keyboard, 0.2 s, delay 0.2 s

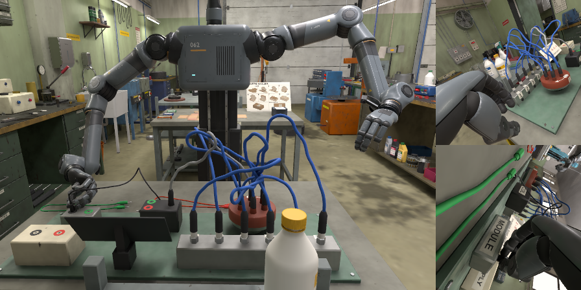R -438 405 785, -6 22 -97, 100 -5 -8, 3, tips 18 38 123, 24 58 125, 6 58 124, -13 41 63. L 428 250 832, -40 91 -14, 51 35 79, 24, tips 16 -27 124, 25 -67 125, 6 -67 125, -13 -41 66. Base. Camera 473, 0 28 96, 100 1 0

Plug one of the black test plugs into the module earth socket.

R> d1 r4 w9 z8 thumb 0 -5 0 index 1 4 0 middle 0 5 0 L> x1
